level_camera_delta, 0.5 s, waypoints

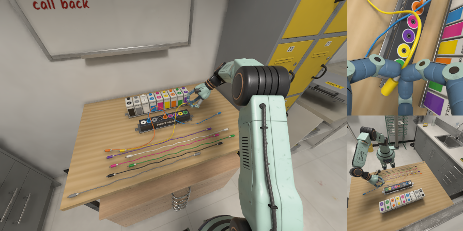R 95 497 612, -62 79 -2, -21 -14 97, 2, tips 0 -14 133, 2 2 132, -9 6 131. Base. Camera 647, 0 70 72, 100 0 0

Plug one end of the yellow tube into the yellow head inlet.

R422542511492492542498t500505497i493496495m505496496 B500500500
